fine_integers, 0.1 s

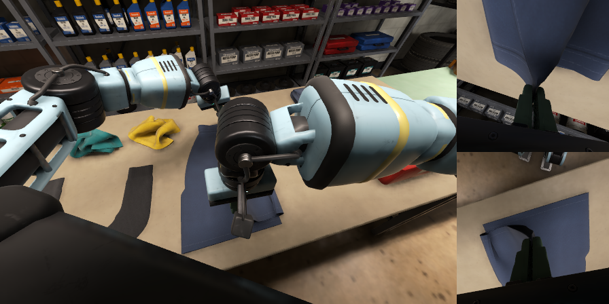R 335 54 979, 0 1 -100, -49 87 1, 3. L 737 234 917, 55 0 -84, -36 90 -24, 5. Base. Head 17 49. Camera 175 23 1339, 63 20 -75, 30 -96 0
33482,5372,97938,-7894,30385,128,262,73735,23404,91664,-5665,25075,-1685,456,0,0,0,3009,8502

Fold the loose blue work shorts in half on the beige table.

33441,5380,97968,-7883,30396,124,0,74606,22032,91672,-5641,25054,-1703,194,-765,1186,-16,2997,8494
